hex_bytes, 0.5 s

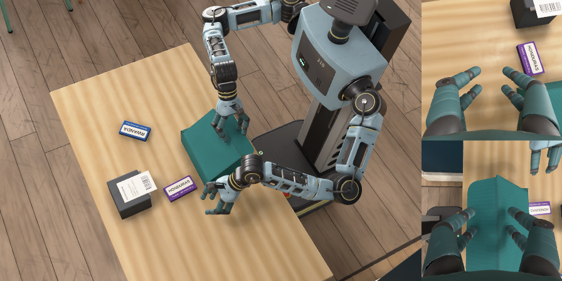R 122 1398 835, 15 86 -48, -89 -9 -44, 53, tips 19 -34 131, 19 34 131, -19 34 131, -19 -35 131. L 54 1464 607, -52 84 -16, -28 0 96, 35, tips 18 26 131, 19 -26 131, -19 -26 131, -19 26 131. Base. Camera 1567, 3 87 50, 100 -4 0

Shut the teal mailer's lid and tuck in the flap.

7FC8017FE80080080086280080080080080080080080080080080C8008368117E77FF712809AEE800800800800800800800800800800800800800800800
